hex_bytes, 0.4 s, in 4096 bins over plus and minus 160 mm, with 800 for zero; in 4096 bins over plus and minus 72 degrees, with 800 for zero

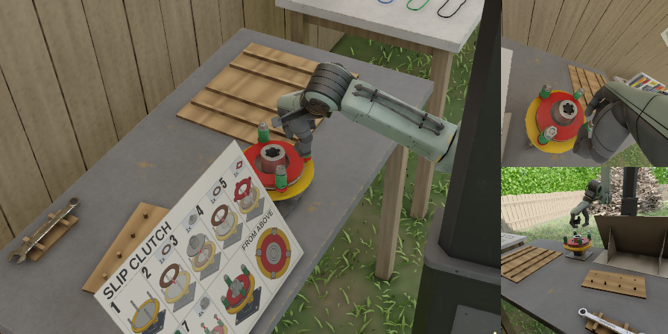R 34 977 1088, 1 100 0, -33 0 94, 13, tips 22 33 129, 24 79 130, 8 52 89, -14 48 80. Base. Camera 1149, -4 69 72, 100 6 0

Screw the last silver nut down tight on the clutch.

90574B8308028024BAE18800800800800800800800800800800800800800800800
